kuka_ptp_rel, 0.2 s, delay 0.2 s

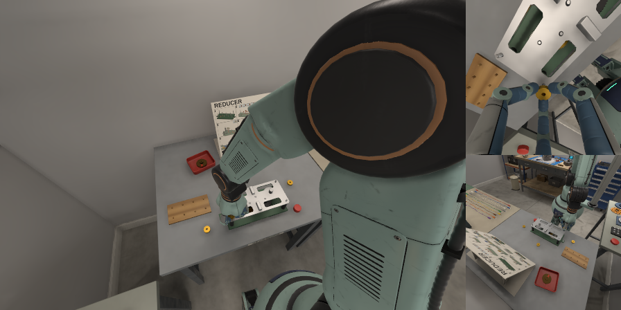R joints -28 16 135 -4 25 -166, 295 159 101, -1 0 -100, -95 -30 1, 19, tips 0 -17 146, 15 9 146, -16 9 146. Torso joints 316. Base. Camera 46 197 715, 65 -11 -76, -17 -99 0

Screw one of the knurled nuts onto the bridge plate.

PTP_REL {A1 -0.03, A2 0.46, A3 0.06, A4 -0.11, A5 -0.52, A6 0.14}
GRIP(4.5)
